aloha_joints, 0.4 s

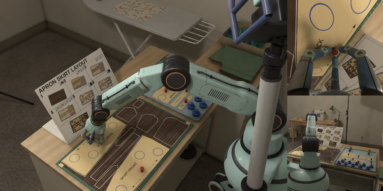R joints -30 54 68 -22 36 46, 601 321 36, 31 0 -95, 95 -1 31, 25, tips 0 -20 147, 18 10 146, -18 11 146. Torso joints 260. Base. Camera -141 919 1126, 45 -60 -67, -80 -60 0
[-0.524, 0.949, 1.184, -0.391, 0.628, 0.808, 0.18, 0.000, -0.020, 0.147, 0.018, 0.010, 0.146, -0.018, 0.011, 0.146, 0.260, 0.000, 0.000, 0.000]

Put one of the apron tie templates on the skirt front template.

[-0.525, 0.892, 1.214, -0.380, 0.655, 0.799, 0.34, 0.000, -0.033, 0.146, 0.027, 0.016, 0.146, -0.028, 0.016, 0.147, 0.260, 0.000, 0.000, 0.000]
